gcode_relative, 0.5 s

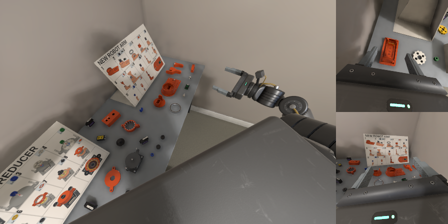R 426 -472 318, 91 42 -7, 42 -85 31, 110. L 215 711 70, 52 -56 -64, -73 -68 0, 77. Base. Camera 114 -31 714, 51 -25 -82, -44 -90 0

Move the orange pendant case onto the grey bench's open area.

T2 G91 G1 X24.0 Y-21.6 Z-39.6 A0.0 B0.0 C-0.5 S77.0
